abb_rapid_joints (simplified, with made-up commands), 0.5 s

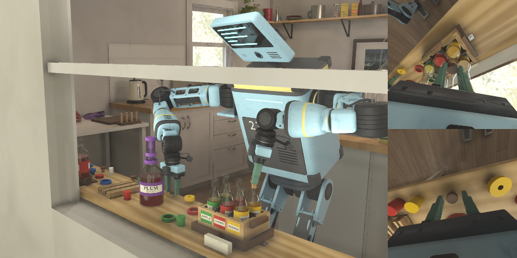R joints 106 70 -122 126 63 -61 64, 331 -333 31, 0 0 -100, 1 100 0, 44. L joints 113 47 -96 132 -101 76 -145, 386 137 199, 14 -16 -98, 78 62 1, 25. Torso joints 440. Base. Camera 1446 905 599, -70 -69 -18, -71 71 0
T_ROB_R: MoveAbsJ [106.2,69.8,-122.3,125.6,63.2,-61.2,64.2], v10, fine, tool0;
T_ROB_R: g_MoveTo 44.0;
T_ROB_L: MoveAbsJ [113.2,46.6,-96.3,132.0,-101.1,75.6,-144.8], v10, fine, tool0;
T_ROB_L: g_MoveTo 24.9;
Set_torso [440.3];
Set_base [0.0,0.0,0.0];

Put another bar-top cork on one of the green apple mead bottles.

T_ROB_R: MoveAbsJ [106.6,69.9,-122.1,126.1,63.6,-61.8,64.3], v10, fine, tool0;
T_ROB_R: g_MoveTo 19.0;
T_ROB_L: MoveAbsJ [113.4,46.6,-96.1,132.1,-100.8,75.8,-144.8], v10, fine, tool0;
T_ROB_L: g_MoveTo 35.9;
Set_base [0.0,-0.2,0.0];
